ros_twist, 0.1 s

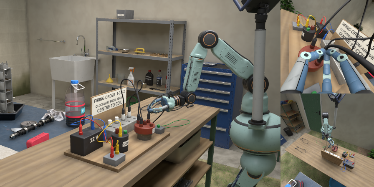R 463 383 1009, 56 80 -21, 81 -58 -4, 0, tips 0 -14 147, 5 1 148, -5 1 149. Base. Camera -277 1820 1491, 48 -85 -24, -87 -50 3

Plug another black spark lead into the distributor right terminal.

twist: {linear: {x: 0.000, y: -0.001, z: -0.025}, angular: {x: 0.00, y: 0.00, z: 0.00}}
gripper: {position: 0.060}
thumb: {thumb_x: 0.000, thumb_y: 0.000, thumb_z: 0.000}
index: {index_x: 0.000, index_y: 0.000, index_z: 0.000}
middle: {middle_x: 0.000, middle_y: 0.000, middle_z: 0.000}
cmd_vel: {linear: {x: 0.000, y: 0.000}, angular: {z: 0.00}}
